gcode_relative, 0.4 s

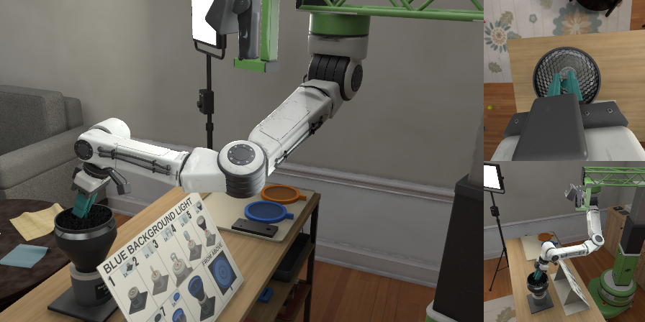R 715 505 1073, 39 21 -90, 47 -88 0, 15. Base. Camera -285 984 1608, 64 -68 -36, -72 -69 1

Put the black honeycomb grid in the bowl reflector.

G91 G1 X0.6 Y-0.4 Z-4.1 A-0.7 B1.4 C0.0 S0.0
